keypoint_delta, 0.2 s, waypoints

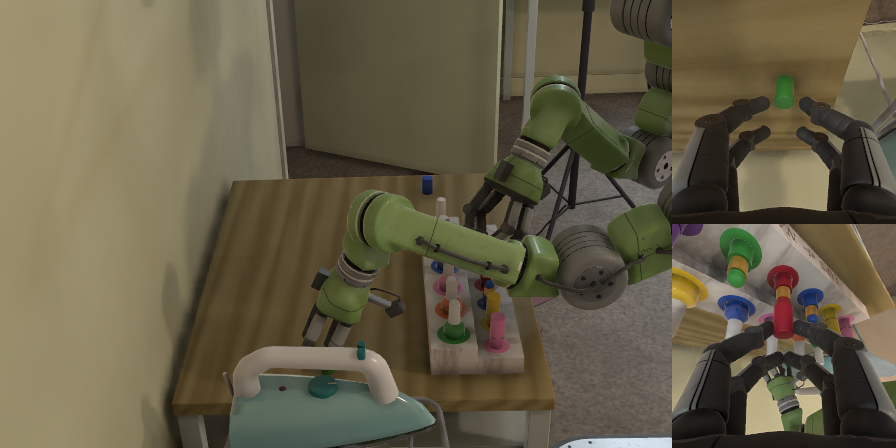R 194 831 1292, -49 78 -39, 63 0 -78, 16, tips 18 -16 147, 18 16 147, -18 6 143, -18 -8 143. L -78 898 1132, -42 91 7, -16 0 -99, 29, tips 19 23 147, 18 -23 147, -18 -23 146, -18 23 146. Base. Camera 946, -3 52 86, 100 5 0

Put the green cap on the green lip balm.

R500518500510499488492499511t500510496i500486495m500498500r500501499 L500505501500499503499500494t500500500i500500500m500500501r500500500 B500500500
